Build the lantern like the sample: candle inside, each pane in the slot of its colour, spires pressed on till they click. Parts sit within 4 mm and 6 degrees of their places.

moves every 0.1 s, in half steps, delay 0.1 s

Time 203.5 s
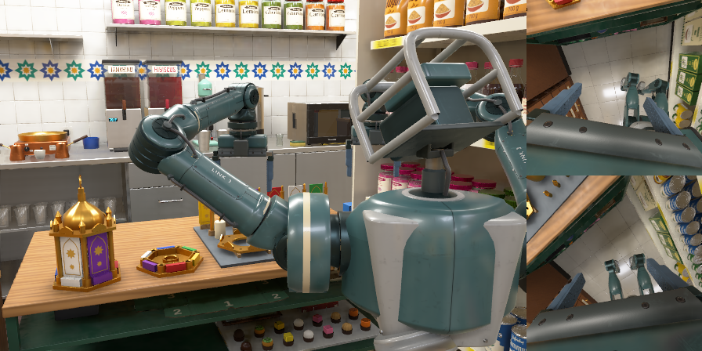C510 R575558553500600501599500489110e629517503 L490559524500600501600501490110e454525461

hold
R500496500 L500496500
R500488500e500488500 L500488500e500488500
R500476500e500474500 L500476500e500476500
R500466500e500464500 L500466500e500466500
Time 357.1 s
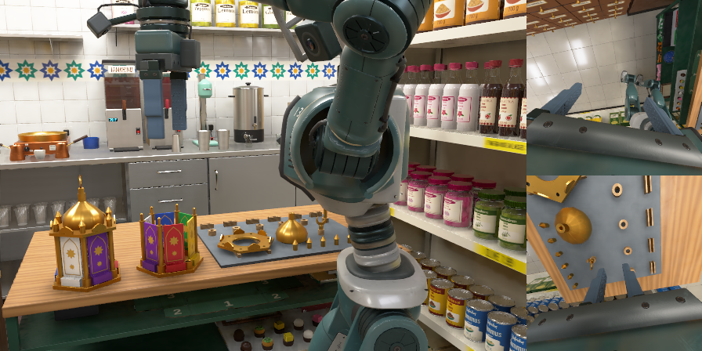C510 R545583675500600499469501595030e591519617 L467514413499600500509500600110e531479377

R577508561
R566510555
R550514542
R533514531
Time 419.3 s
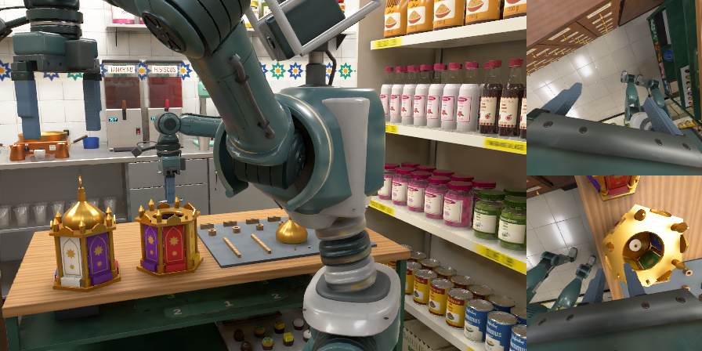C510 R443579579499600500470499595034e513535604 L431514416499600500534500594110e483479365

R594520535
R595522536
R595524536
R595524538
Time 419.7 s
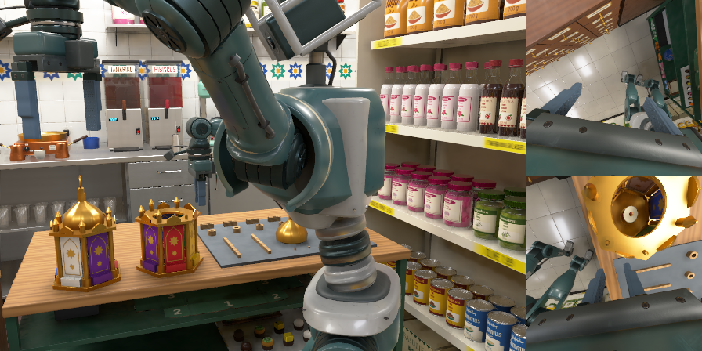C510 R461584585499600500470499595034e530534609 L431514416499600500533500594110e483479365

R593526537
R594526535
R594526535
R594526535
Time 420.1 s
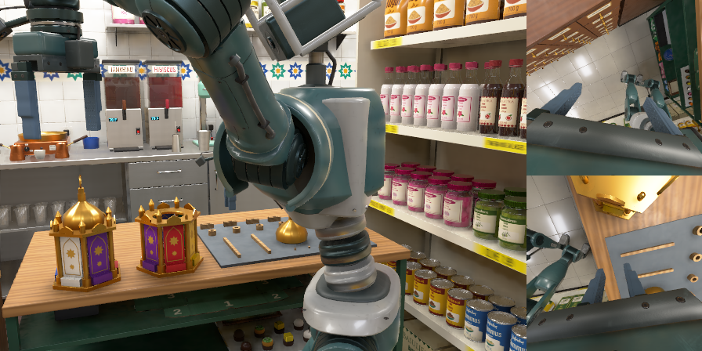C510 R482589594499600500470500595034e553529610 L431514416499600500533500594110e483479365

R594528535
R594528535e582464468
R594528535
R593528537
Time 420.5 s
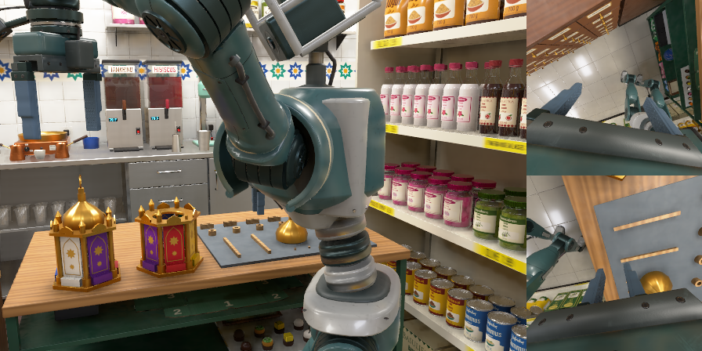C510 R503596602499600500470500595034e573521604 L431514416499600500533500594110e483479365

R594528535
R594528535
R593528537
R593528537
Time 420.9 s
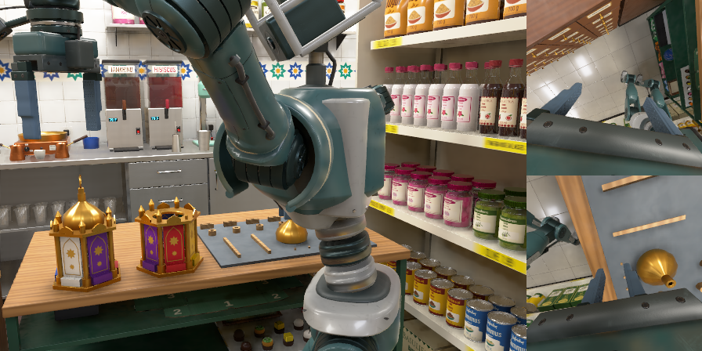C510 R524602610499600500470500595034e587512595 L431514415499600500533501594110e483479365

R594528535e536482465
R594526535
R594526535
R594528535
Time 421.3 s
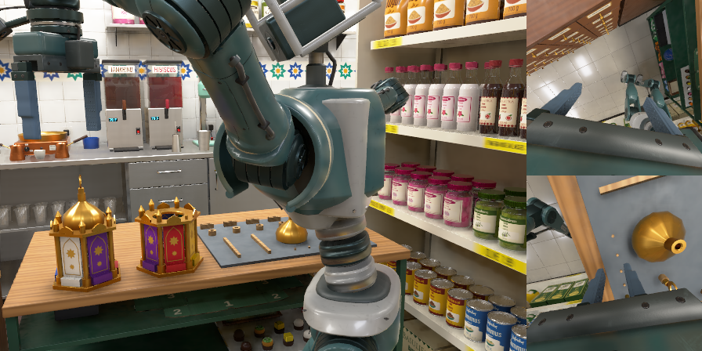C510 R547609619499600499470500595034e596507586 L431514416499600500534500594110e483479365

R593528537
R591528537
R586526532e515516489
R579522529e514522491
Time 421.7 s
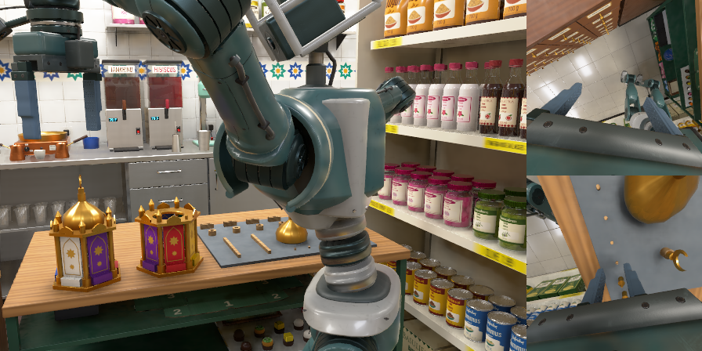C510 R565615626499600499470501595034e598507583 L431514416499600500534500594110e483479365

R561518525
R543512517
R520506508
R506502502501500498500
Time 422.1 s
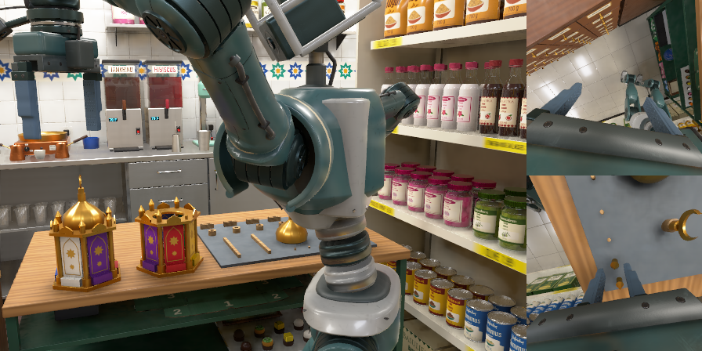C510 R577618630499600499470501595034e600511582 L431514416499600500534500594110e483479365

R500500500
hold
R500502500
R500512500
